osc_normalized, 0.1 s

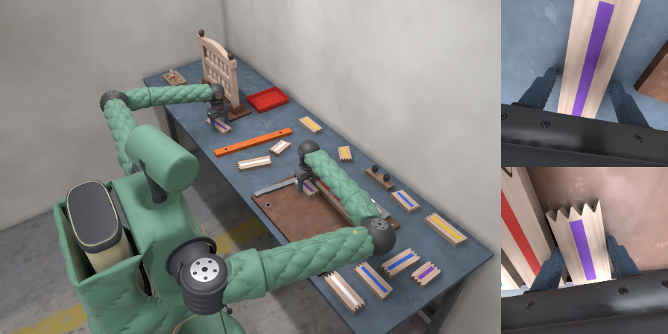R 701 169 777, 0 0 -100, -100 -5 0, 57. L 577 799 760, -1 0 -100, 98 22 -1, 73. Camera -50 -843 2068, 32 66 -68, 88 -48 -6

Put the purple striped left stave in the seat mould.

[0.000, 0.000, 0.000, 0.000, 0.000, 0.000, -0.53, 0.000, 0.000, 0.000, 0.000, 0.000, 0.000, 0.25]
